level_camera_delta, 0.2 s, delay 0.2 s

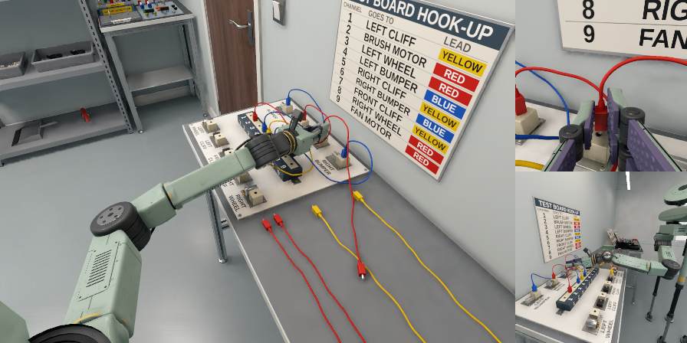R 166 517 765, 71 20 68, 69 0 -72, 12. Base. Camera 593, -3 66 75, 100 4 0

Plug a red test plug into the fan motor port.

R501512501496500503488
